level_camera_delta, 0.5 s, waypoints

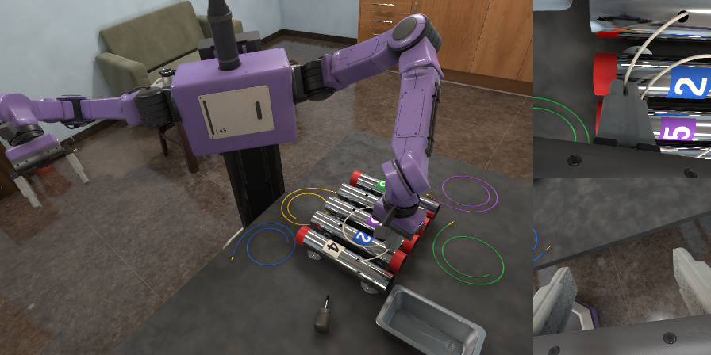R -516 428 521, 45 71 -55, -77 -1 -64, 94. L 209 639 464, 1 100 0, -64 1 77, 2. Base. Camera 737, -9 65 75, 99 13 0

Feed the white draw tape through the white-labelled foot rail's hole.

R499500499500500500500 L448517490512537481499 B500500500
